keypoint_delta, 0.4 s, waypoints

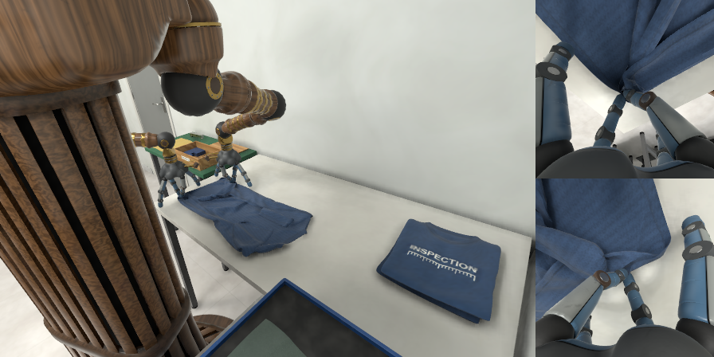R -248 663 1276, 0 100 0, 60 0 80, 0, tips 0 -6 180, 124 0 173, 0 8 183, -126 0 172. L -497 655 1150, 0 100 0, 80 0 -60, 0, tips 0 10 182, 116 0 177, 1 -8 182, -115 0 177. Base. Camera 694, -4 47 88, 100 8 0

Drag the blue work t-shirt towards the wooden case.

R497476500502501507501500508t500526483i497500502m500457470r507500503 L499493499504500498497500503t500469479i500500500m499539472r500500500 B500500500
